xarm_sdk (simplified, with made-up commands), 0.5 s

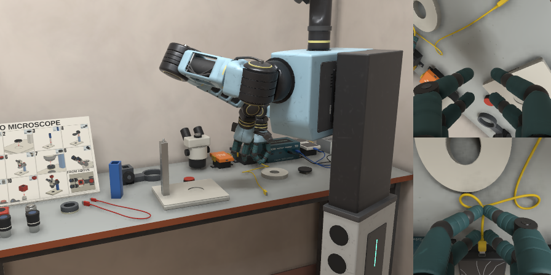R 506 -283 47, 5 -3 -100, 34 94 -2, 0, tips 19 -5 132, 19 8 132, -19 9 131, -19 -9 131. L 381 -38 151, 37 -21 -91, -39 85 -36, 20, tips 19 18 131, 19 -18 131, -19 -18 131, -19 18 131. Base. Camera -658 1071 607, 72 -65 -25, -67 -74 -1
right.set_servo_cartesian([506.3, -283.4, 46.6, -179.1, 3.1, 160.5])
right.set_gripper_position(0)
right.move_thumb(18.6, -5.4, 131.9)
right.move_index(18.6, 8.1, 132.4)
right.move_middle(-18.6, 8.7, 131.2)
right.move_ring(-18.6, -8.6, 131.0)
left.set_servo_cartesian([381.2, -38.3, 150.6, -158.5, 13.3, -150.3])
left.set_gripper_position(153)
left.move_thumb(18.8, 18.2, 131.3)
left.move_index(18.6, -18.1, 131.1)
left.move_middle(-18.6, -17.9, 131.3)
left.move_ring(-18.6, 17.6, 131.0)
base.move(0.0, 0.0, 0.0)

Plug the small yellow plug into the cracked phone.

right.set_servo_cartesian([516.7, -287.5, 46.3, -178.8, 2.6, 160.5])
right.move_thumb(18.5, 1.8, 128.6)
right.move_index(18.6, -2.9, 127.5)
right.move_middle(-18.6, 0.7, 128.1)
right.move_ring(-18.6, -0.8, 127.9)
left.set_servo_cartesian([381.1, -38.4, 150.6, -158.5, 13.3, -150.3])
left.set_gripper_position(149)
left.move_index(18.6, -17.9, 131.1)
left.move_middle(-18.6, -17.3, 131.4)
left.move_ring(-18.6, 17.7, 130.9)
base.move(0.0, -0.2, 0.0)
